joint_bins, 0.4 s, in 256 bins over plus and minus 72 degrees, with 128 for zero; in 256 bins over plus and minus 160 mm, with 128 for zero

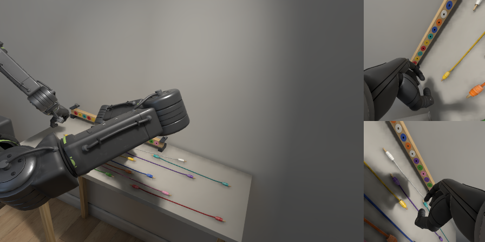R joints 116 39 -132 120 52 -70 85, 513 -200 72, 0 -33 -94, 100 1 0, 10, tips 14 24 90, 14 56 92, 5 37 62, -8 34 56, -18 33 50. L joints 121 22 -136 119 60 -68 98, 499 138 70, 0 32 -95, -100 -1 0, 10, tips 14 -23 90, 15 -55 92, 5 -36 62, -8 -34 56, -18 -33 50. Torso joints 639. Base. Camera -146 -534 647, 84 20 -50, 32 -93 16

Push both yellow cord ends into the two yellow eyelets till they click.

128 128 128 128 128 128 128 33 128 128 128 128 128 128 128 128 128 128 128 128 128 128 128 128 128 128 128 128 128 128 32 128 128 128 128 128 128 128 128 128 128 128 128 128 128 128 128 138 144 124
